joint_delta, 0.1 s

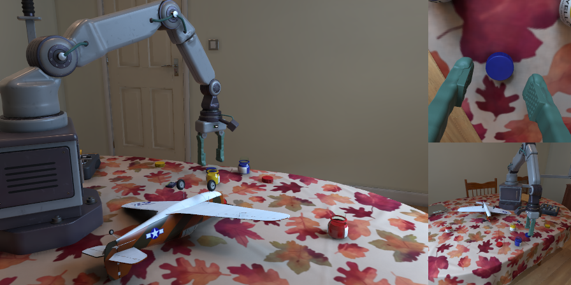R joints -20 66 80 0 34 -83, 459 164 804, 0 -1 -100, -97 -23 0, 53. Camera 42 -768 1115, 40 88 -25, 91 -42 0

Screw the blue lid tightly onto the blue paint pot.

R500530485500485500500
